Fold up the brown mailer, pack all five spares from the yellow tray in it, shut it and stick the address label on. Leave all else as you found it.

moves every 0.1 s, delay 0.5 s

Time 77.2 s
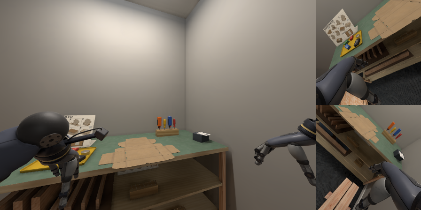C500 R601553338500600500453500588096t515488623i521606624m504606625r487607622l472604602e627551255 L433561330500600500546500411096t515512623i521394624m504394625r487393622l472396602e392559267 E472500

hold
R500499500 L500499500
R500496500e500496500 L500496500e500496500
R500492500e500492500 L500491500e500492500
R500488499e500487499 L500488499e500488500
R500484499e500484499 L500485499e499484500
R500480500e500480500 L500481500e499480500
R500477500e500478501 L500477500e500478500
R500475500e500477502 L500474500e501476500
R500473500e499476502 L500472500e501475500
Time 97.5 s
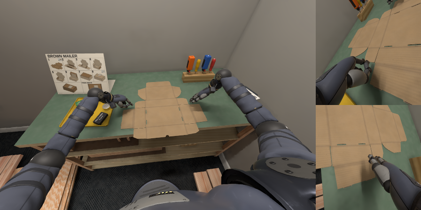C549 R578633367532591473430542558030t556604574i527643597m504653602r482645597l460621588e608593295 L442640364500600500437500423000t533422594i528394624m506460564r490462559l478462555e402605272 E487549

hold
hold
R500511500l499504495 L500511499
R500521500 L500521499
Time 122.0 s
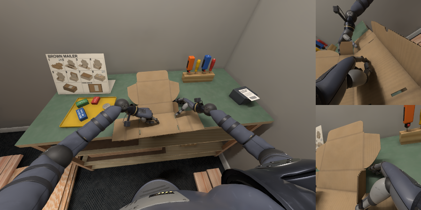C549 R529641368421561500496495600096t515488623i521606624m504606626r488607622l472604602e608609274 L485649341511599502402511482000t533422594i529390621m506460564r490462559l478462555e408605277 E487549

R497510487505495500500
R497515493
R498516498i501498501 L498510496
R500512500500499499500 L499496496499501507500i502513503
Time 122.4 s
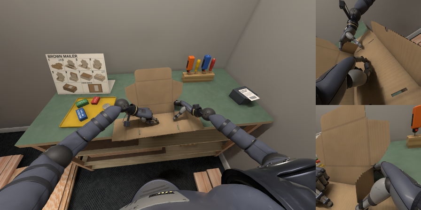C549 R524640360421562501489484598096t515488623i519608623m504606626r488607622l472604602e609609270 L484649341511599502402511482000t533422594i529391622m506460564r490462559l478462555e407605277 E487549

R499509499t493501500 L495483496499500506500
Rt488501500 L480476495499497504500i501509502
Rt486502500 L465476492500494502500i499493498
Rt485502500i499499500 L454484490500492501500i498489497
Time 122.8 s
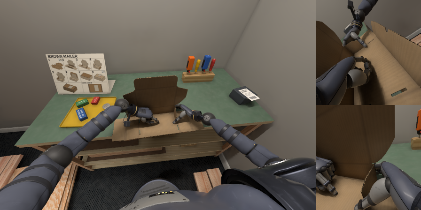C549 R524644356421561500484478596096t520487623i522606624m504606626r488607622l472604602e610611267 L484649341511599502402511482000t533422594i528391622m506460564r490462559l478462555e407605277 E487549

Rt483502500 L449491490500492500500i499489497
Rt483502499 L447495491499492500500i499494498
Rt481502499i500501500 L448498493499491500500
Rt480502499 L449499499499491501500
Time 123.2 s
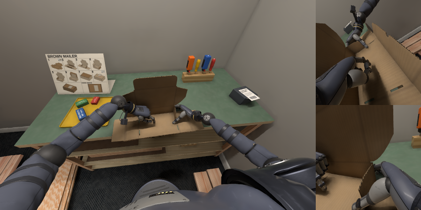C549 R524645356421561499483479596096t525487623i522605624m504606626r488607622l472604602e609611266 L478641339505600501402506479000t533422594i531403625m506460564r490462559l478462555e403602276 E487549

Rt479502499 L450499505499492501500
Rt478502498 L451498512499492501500
L458499513499493501500
Rt477503498i501498500 L477500509500496501500
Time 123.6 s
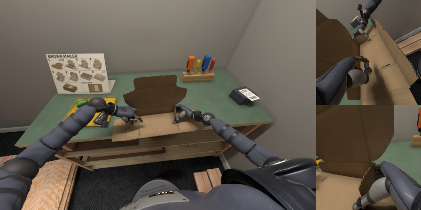C549 R524645356421561499483480597096t523488623i521605624m504606626r488607622l472604602e609611267 L457637335505600502406506466000t533422594i529391621m506460564r490462559l478462555e389598265 E487549

Rt475504498 L493501504
Rt475504497i501499500
Rt474504497i500498501 L501500501
Rt474504497i500496502
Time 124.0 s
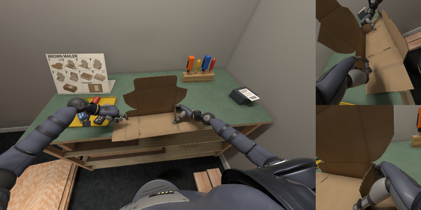C549 R524645356421561499484480597096t521487623i521607624m504606626r488607622l472604602e609611267 L435636337504600502411504455000t533422594i529391621m506460564r490462559l478462555e380595256 E487549

Rt473504497i500495502
Ri500494502 L501501502
L502501502
Rt473505497
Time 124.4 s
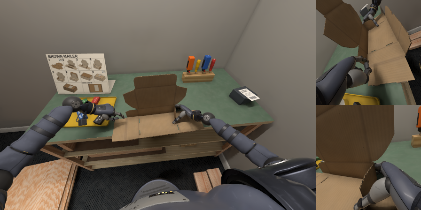C549 R524644356420561499484481597096t520488623i521605624m504606626r488607622l472604602e610611267 L431636339503600502412504453000t533422594i529391621m506460564r490462559l478462555e379594256 E487549

Rt472505496 L501501502
Ri501497500
Rt473505496i501498500
Rt472506496
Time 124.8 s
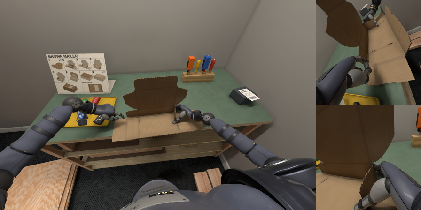C549 R524644356420561499484481597096t519487623i521602625m504606626r488607622l472604602e610610267 L431636339503600502412504453000t533422594i529391621m506460564r490462559l478462555e379594256 E487549

Ri500499501
L500501504
Rt473505496 L495503520
Rt474505497i500496501 L491505538e515497529
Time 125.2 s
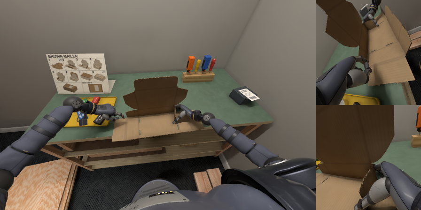C549 R524644356420560499485481597096t518487623i521600626m504606626r488607622l472604602e610610267 L432636339503600502412504453000t533422594i529391621m506460564r490462559l478462555e380594256 E487549

L506509538500500499500
Rt476505497i500498500 L525512525
L527509498501498500500
Rt475506497 L518504476501495499500
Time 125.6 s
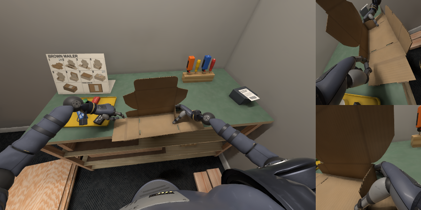C549 R524644356420560499485481597096t518487623i521603625m504606626r488607622l472604602e610610268 L431637340503600502412504453000t533422594i529391621m506460564r490462559l478462555e380594256 E487549

L514506464503491496500
Ri500499500 L518508464505489493500
Rt476505497i500498500 L526509470506488491500i501501501
Ri500497501 L534508477507487491500
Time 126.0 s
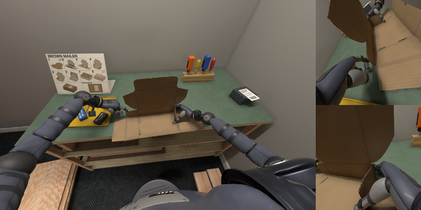C549 R524644356421561499484481597096t519487623i521599626m504606626r488607622l472604602e610610267 L436640352504600502412505453000t533422594i529391621m506460564r490462559l478462555e387594267 E487549

Ri500496502 L538509484508484491500
Rt478504498 L540509491509481491500i502499500
Rt479504498i500498500 L541508501510480491500
L540506510510479493500
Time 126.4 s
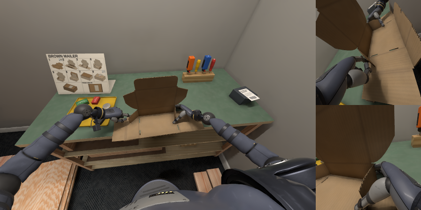C549 R524644356421561499484481597096t518488623i521599625m504606626r488607622l472604602e610610268 L444642338511599509420514441000t533422594i528390621m506460564r490462559l478462555e382599254 E487549

Ri501498500 L534504518508478496500
Ri501499500 L526503522505478498500i501498499
Rt479507499i501501499 L515503517503485499500i501497499
Ri500502499 L504502507501495500500i500497498
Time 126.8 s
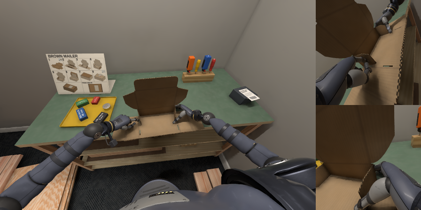C549 R524644356421561499484481597096t519486623i521600626m504606626r488607622l472604602e610610267 L460646332520595525441532426000t533422594i528392622m506460564r490462559l478462555e385609241 E487549

Ri500503499 L489501493498509502500i500497498
Rt479507500i500503499 L477499481495520503500
Ri500503499 L466497481492524505500i499499500
Rt479507499 L461495489489524507500i499500500
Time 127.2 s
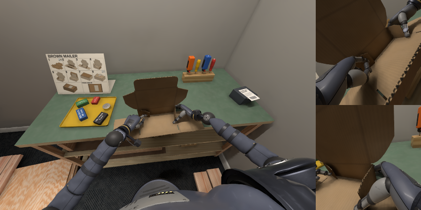C549 R524644356421561499484481597096t519485622i521600626m504606626r488607622l472604602e610610267 L473647339516590541468544416000t533422594i530391622m506460564r490462559l478462555e411628234 E487549

Ri500502499 L456493502488523509500i499502501
Rt479506499 L454492509489522509500e469452527
Rt478506498i501502499 L456495499498520502500e478471500
L460499484507516492500e481486470
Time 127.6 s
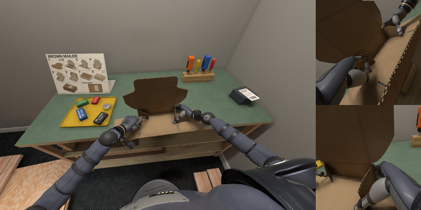C549 R524644356421561499484481597096t519487623i521603625m504606626r488607622l472604602e610610268 L467646334519592534453539421000t533422594i530388620m506460564r490462559l478462555e402623236 E487549

Rt476507499 L463502472512512488500
Ri500504499 L467504467513511488500
L479506462511508490500
L492506456508505492500
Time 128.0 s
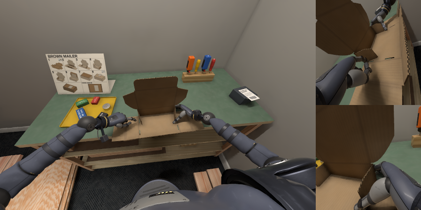C549 R524644356421561499484481597096t519487623i521604625m504606626r488607622l472604602e610610267 L448644333516598515425522438000t533422594i529390621m506460564r490462559l478462555e380600246 E487549

Rt477506498 L504509453505503494500
Rt476506498 L512513454502501496500
L526515468500498497500e503499477
Rt475506497i500499500 L541516488500495499500e507510495
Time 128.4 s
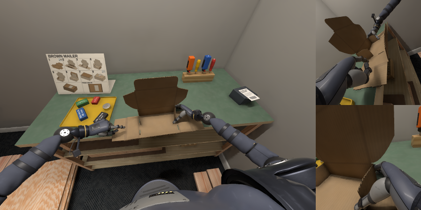C549 R524644356421561499484481597096t518488623i521606624m504606626r488607622l472604602e610610268 L434644321535590527421543457000t533422594i529390621m506460564r490462559l478462555e373596230 E487549

L530507510499499500500e505513515
Ri501498501 L506493529498507501500
Rt474505497 L495486540496512503500
L500485542495512504500
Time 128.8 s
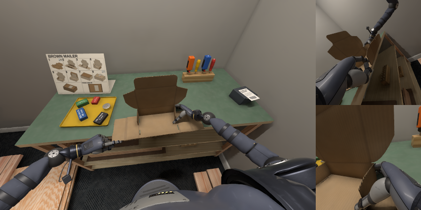C549 R524644356421561498484481597096t518488623i521608623m504606626r488607622l472604602e610610268 L437648302542585532423552463000t533422594i529390621m506460564r490462559l478462555e373594212 E487549

Rt475505497i500497501 L510485539494512504500
Rt476506498 L520487535494512504500
Rt474506497i500497501 L528491528495512504500
Rt476505497 L533495521495512504500
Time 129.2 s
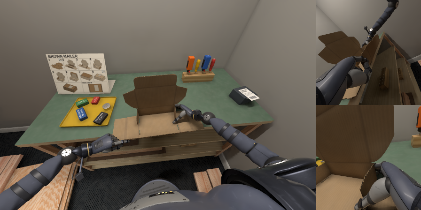C549 R524644356421561499484481597096t518488623i521608623m504606626r488607622l472604602e610610268 L445649308543585529422551465000t533422594i529390621m506460564r490462559l478462555e374598216 E487549

Ri500497501 L536498512495512503500i499498499e518501539
Rt475505497i500497501 L536502503496511503500
Rt474506497i500496501 L532507493496511503500
Rt473506497 L528510485496512503500i500498500
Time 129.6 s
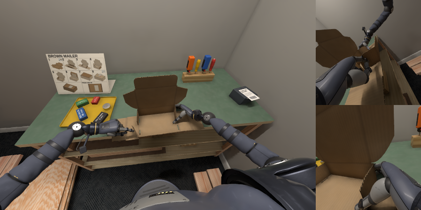C549 R524644356421561499484481597096t518488623i521606624m504606626r488607622l472604602e610610268 L451643322542590514413544477000t533422594i529392622m506460564r490462559l478462555e378601239 E487549

Rt473506496 L518508488498509502500
Rt472506496i500498501
Rt473506496i500497501 L492498507501496499500i501499500
Rt473506496i500496501 L480493517502490498500i501499499
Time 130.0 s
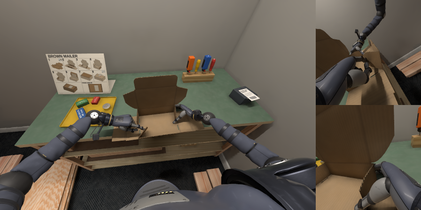C549 R524644356421561499484481597096t518487623i521604625m504606626r488607622l472604602e610610267 L466643325538592501408538490000t533422594i528391621m506460564r490462559l478462555e386603256 E487549

L470492515503487497500i501499499
Rt474506496 L464495508505486497500i500502500
L461500496505486496500
L462504486505487496500
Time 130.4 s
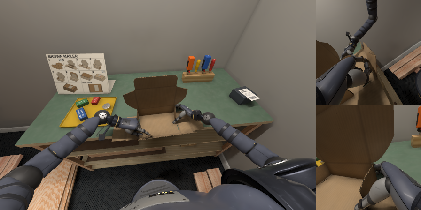C549 R524644356420561499484481597096t517487623i521603625m504606626r488607622l472604602e610610268 L472645320536593495407536498000t533422594i528389621m506460564r490462559l478462555e390605260 E487549

Rt476505497i500498500 L475505486504491498500
Rt478505498 L491503494501496499500e492495486
L500501501
Ri501498501
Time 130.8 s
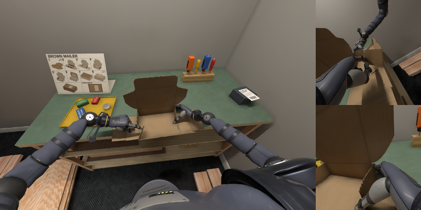C549 R524644356420561499484481597096t517487623i521600626m504606626r488607622l472604602e610610268 L458642325540591508411541482000t533422594i529389621m506460564r490462559l478462555e384603252 E487549

Ri500498501
Ri500497501
hold
Rt477504497
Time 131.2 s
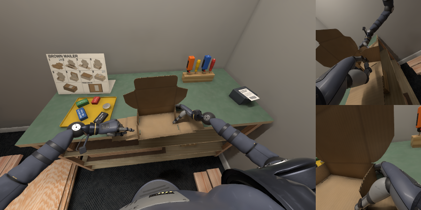C549 R524644356421561499484481597096t518488623i521599626m504606626r488607622l472604602e610610268 L449643321542589517414545474000t533422594i529390621m506460564r490462559l478462555e378601238 E487549

Rt476504497
Le505507497
Le512517494
Rt477504497 Le517523492
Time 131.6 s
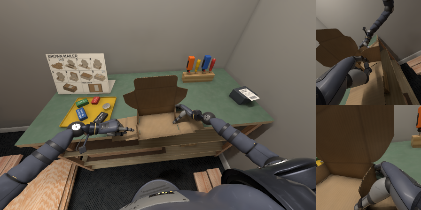C549 R524644356421561499484481597096t519488623i521598626m504606626r488607622l472604602e610610268 L449643321542589516414545474000t533422594i529390621m506460564r490462559l478462555e378601238 E487549

L501501502500500500500e521525492
Rt478504497 Le524525493
Rt478504498 Le526525495
Rt479504498 Le528525496
Rt480504498 Le530524498
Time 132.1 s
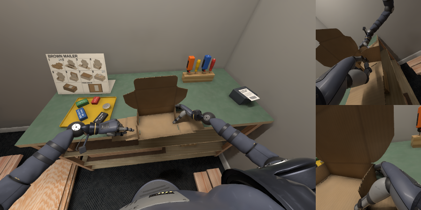C549 R524644356421561499484481597096t518487623i521597626m504606626r488607622l472604602e610610267 L449643321542589516414545475000t533422594i529390621m506460564r490462559l478462555e380604237 E487549

Ri500499500 Le533522499
Le535521501
L500501501e528515502
Rt481503498 Le514507502
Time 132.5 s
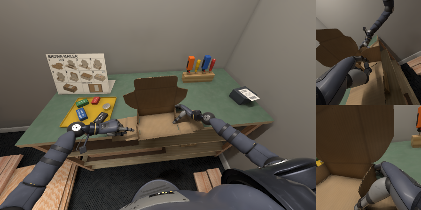C549 R524644356421561499484481597096t519487623i521597626m504606626r488607622l472604602e610610267 L449644321542589516415545475000t533422594i529390621m506460564r490462559l478462555e390615234 E487549

hold
Rt482503498
Rt483503499
L500500501
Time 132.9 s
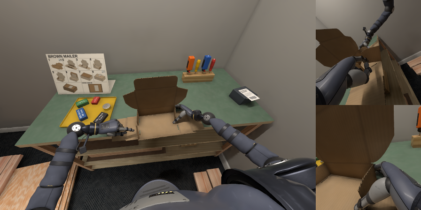C549 R524644356421561499484481597096t519487623i521597626m504606626r488607622l472604602e610610267 L449644321542589517415545474000t533422594i529390621m506460564r490462559l478462555e404625234 E487549

Rt484502499 L495500487502495502500
L488499469506489505500
Rt482503499 L485500457509485506500
Ri501499501 L486502456510482506500
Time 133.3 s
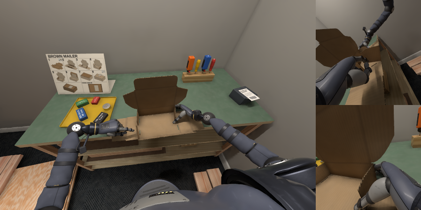C549 R524644356421561499484481597096t519487623i521597626m504606626r488607622l472604602e610610267 L449644321542589516414545474000t533422594i529390621m506460564r490462559l478462555e408627234 E487549

L490506463511481506500e527495425
Rt482503499 L495509471512481505500
Ri500497500 L499515480512481503500
Ri500498500 L503521488513481502500
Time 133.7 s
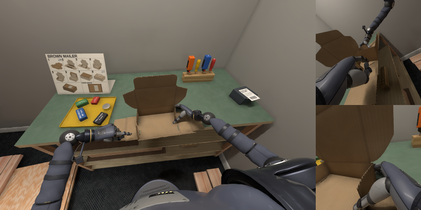C549 R524645356421561499483481597096t521487623i521597626m504606626r488607622l472604602e610610267 L445643312535590526415543468000t533422594i529390621m506460564r490462559l478462555e407627223 E487549

Rt481503499i500500499 L508530497513483501500
L511539506513485499500e528495485
Rt481502498i500502500 L508532514509490499500e500499499
Ri500501500 L502515519e488506511
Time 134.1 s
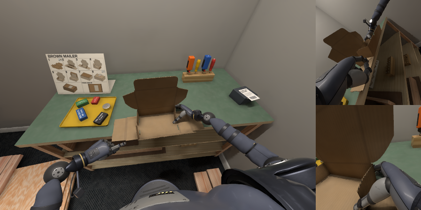C549 R524644356421561499483480597096t520487623i521598627m504606626r488607622l472604602e609610267 L441646298518585549424544452000t533422594i529390621m506460564r490462559l478462555e417625191 E487549

Rt478502498i500499501 L500502524500499500500e491510519
L500499524
Rt479503498i500497501 L499491519499504500500
Ri500497500 L497481512498510499500
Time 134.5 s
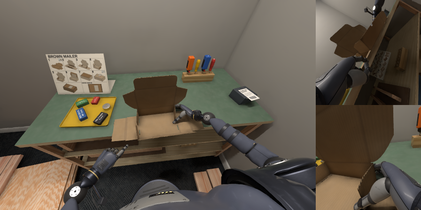C549 R524644356421561499483480597096t520488623i521597626m504606626r488607622l472604602e609610267 L443659298504574567437554444000t533422594i529390621m506460564r490462559l478462555e435622178 E487549

Rt478503498i500498500 L496478510496516496500
Ri501500500 L496480511494521494500
Rt477503497i501500500 L498481513491522495500
Rt478502497 L501480514487521497500
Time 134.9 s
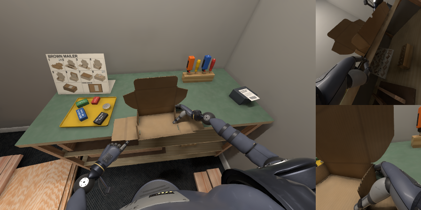C549 R524644356421561499484480597096t519487623i521599626m504606626r488607622l472604602e609610267 L444660307503574568438554444000t533422594i529390621m506460564r490462559l478462555e432626184 E487549

Rt475503497 L505479514484521500500i498497499
Rt476502497i501498501 L508480515483520501500
Rt477502497 L511482519482517500500i498496499
L515484523483514499500
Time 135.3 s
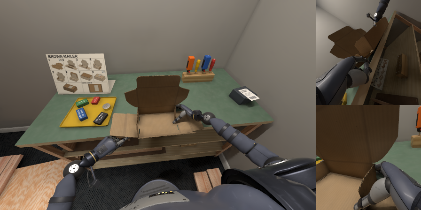C549 R524644356421561499484481597096t520488623i520599626m504606626r488607622l472604602e610610267 L443652311523577559427554458000t533422594i530392622m506460564r490462559l478462555e417626195 E487549

L517484527488512500500i500496499
Ri500498500 L515483529493511501500
Rt479502497 L509479526497509502500
Ri500499500 L503474520499506502500
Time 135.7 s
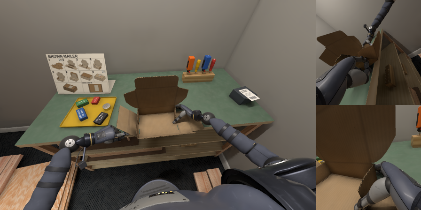C549 R524644356421561499484481597096t519488623i521599626m504606626r488607622l472604602e610610267 L446644316537588531416546470000t533422594i528392622m506460564r490462559l478462555e401624217 E487549

Rt479502497i500499500 L499470513500504501500i501495498
Rt480502498i500501500 L497469507
Rt481501498i500499501 L497479503i501495497
Rt482501498i500498501 L499492502i501496498
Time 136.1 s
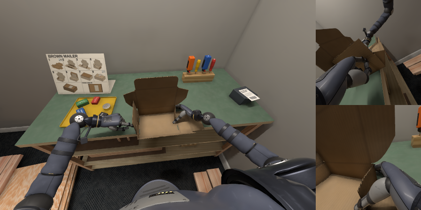C549 R524644356421561499484481597096t519487623i521597626m504606626r488607622l472604602e610610267 L452637326540591510411541479000t533422594i528391622m506460564r490462559l478462555e399620242 E487549

Rt481501498i500498500 Li501498499
Rt480502498 Li500501500
Ri500500499 Li500503501
Rt479502498i499500500 Lt500503504i499503502m500500502
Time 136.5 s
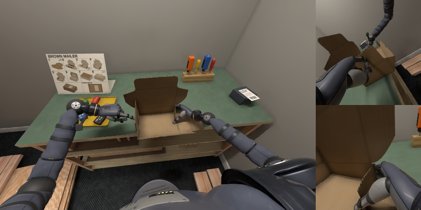C549 R524644356421561499484481597096t519488623i521598626m504606626r488607622l472604602e610610267 L452624331539592508410540483000t533422594i529387621m506460564r490462559l478462555e398615254 E487549

Rt479501497i500501500 Lt498520519i497503502m500502515r500502506l500501502
Ri500499500 Lt492546530i496504503m499484546r499498535l502506516
Rt478501497 Lt488570525i496505502m499456556r498471558l499490544
Ri500498501 L501500501t487565511i497505502m499436541r498436552l495452550
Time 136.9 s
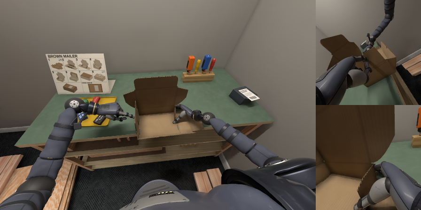C549 R524644356421561499484480597096t520488623i521597626m504606626r488607622l472604602e610610267 L451623331539592508410540483000t533422594i529387620m506460564r490462559l478462555e398614254 E487549

Rt479501497 Lt489545499i497502501m499450515r499439526l493433529
Ri501497501 Lt493522496i497501501l496446502
Rt480501497 Li497499500m500491499r500485498
Li497499499r499492498l499491495
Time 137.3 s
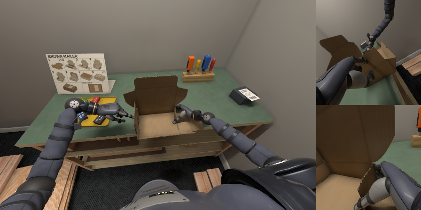C549 R524644356421561499484481597096t519488623i520598626m504606626r488607622l472604602e610610267 L451623331539592508410540483015t529453620i526391623m505456598r489466583l480468566e398614254 E487549

Rt482501498 Lt500498501i498502501m500501500r499499499l500501501
Rt482500498 L508495500t500489501i500511501m500510500r500510500l500510504
Rt483500498i500499500 L519487499t500485501i501510500m500511500r500512500
L528490493500495499500i501510499m500511499r500511500
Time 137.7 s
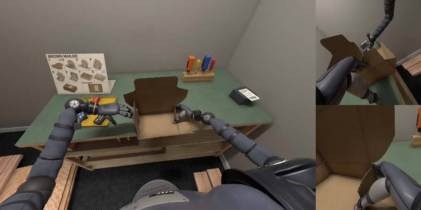C549 R524644356421561499484481597096t519487623i521597626m504606626r488607622l472604602e610610267 L452623331539592508410540483096t516510624i522396625m504396626r488400623l472401605e398614254 E487549

Rt482501498 L532500486501489497500i501502499m500504499r500505500l500501501e511519478
Rt481501498 L531509478502483494500i500502500m500504500r500503500
Ri499499501 L528514474503478491500t500506499i500500501
L522515474501484489500t500494500i500505500m500505500
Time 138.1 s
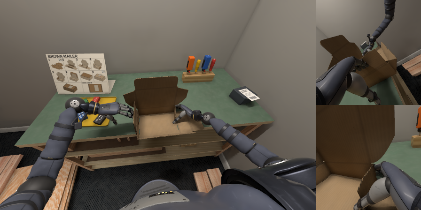C549 R524644356421561499484480597096t520487623i521596627m504606626r488607622l472604602e610610267 L454622331539592508410540483088t515506624i520404626m504402626r488402622l473405607e398615254 E487549

Ri499500500 L517513477498496487500t500498500i501498500m500501500
Ri500499500 L510511485495508486500m500499500
Rt482502498i501501499 L505509491491516487500t500502499i502496500
L505506492491513490500i502498500
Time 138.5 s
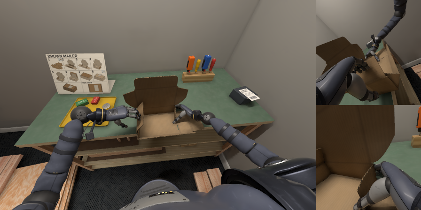C549 R524644356421561499484480597096t520487623i521595626m504606626r488607622l472604602e610610267 L467621324542589518417546467070t515496625i520412625m504410625r488410622l472408608e402621246 E487549

Rt483502498i501502499 L508505488494503493500i501500500
Rt485502499i500506499 L511506486497490496500i499501500
Rt482503499i500507499 L513505489500480499500i499501500
Rt484502499 L513504495501475501500e522508456
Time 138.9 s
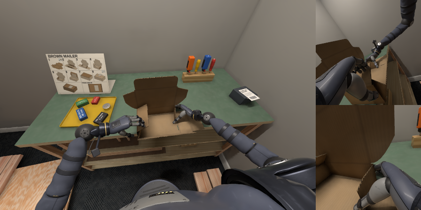C549 R524644356421561499483480597096t520487623i520597626m504606626r488607622l472604602e610610268 L473626315559580514428559463069t515495625i520410625m504411625r488410622l473408608e407627230 E487549

L512504502501474501500m501501501e531508460
Rt487501499i500501500 L508503510501481501500e526506479
Rt488501499 L503502516500491502500
Rt488500499 L499502520499497503500
